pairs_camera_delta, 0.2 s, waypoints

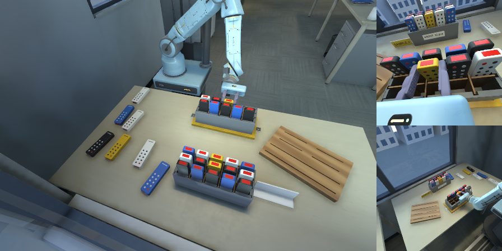R 158 -110 742, -32 84 -43, -94 -24 23, 39. Base. Camera 624, -5 -66 -75

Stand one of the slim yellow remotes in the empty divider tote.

position x=+0 y=+1 z=+1 rotation rx=+0.3 ry=-0.3 rz=+0.2 grip=+11 | base forward=+0 left=+0 turn_left=+0.0
